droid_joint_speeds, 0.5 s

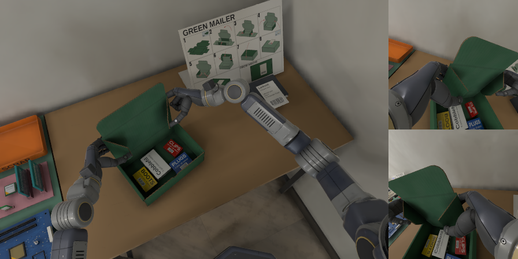R joints 26 59 -48 60 84 -53 22, 675 -56 178, -6 85 -53, 100 7 0, 54, tips 15 11 124, 24 80 126, 6 80 125, -10 40 66, -21 39 60. L joints 48 72 -84 78 92 -28 47, 656 115 179, 14 -84 -53, -99 -16 0, 54, tips 15 -11 125, 21 -80 125, 4 -80 125, -12 -81 122, -28 -83 109. Torso joints 537. Base. Camera 268 109 883, 39 -26 -88, -56 -83 -1

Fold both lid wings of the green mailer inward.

[-0.01, 0.01, 0.01, -0.03, 0.02, -0.02, -0.02, 0.46, 0.000, 0.002, 0.000, 0.000, 0.000, 0.000, 0.000, 0.000, 0.000, 0.000, 0.000, 0.000, 0.000, 0.000, 0.000, -0.01, 0.00, 0.00, -0.01, 0.02, -0.01, -0.02, 0.47, 0.000, -0.002, 0.000, 0.000, 0.000, 0.000, 0.000, 0.000, 0.000, 0.000, 0.000, 0.000, 0.000, 0.000, 0.000, 0.000, 0.000, 0.000, 0.000]
